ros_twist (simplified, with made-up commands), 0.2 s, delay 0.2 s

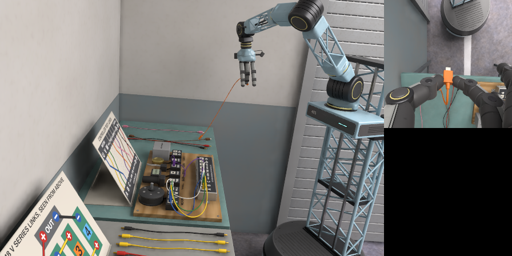R 408 -382 1220, -12 5 -99, 38 93 0, 11, tips 0 -18 175, 30 95 176, 0 16 177, -30 94 176. Base. Camera 1511 1387 1612, -39 -86 -32, -92 38 8

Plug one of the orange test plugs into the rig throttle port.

twist: {linear: {x: 0.024, y: 0.171, z: 0.019}, angular: {x: 0.13, y: 0.26, z: 0.00}}
gripper: {position: 0.000}
thumb: {thumb_x: 0.000, thumb_y: 0.000, thumb_z: 0.000}
index: {index_x: 0.000, index_y: 0.000, index_z: 0.000}
middle: {middle_x: 0.000, middle_y: 0.000, middle_z: 0.000}
ring: {ring_x: 0.000, ring_y: 0.000, ring_z: 0.000}
cmd_vel: {linear: {x: 0.000, y: 0.000}, angular: {z: 0.00}}
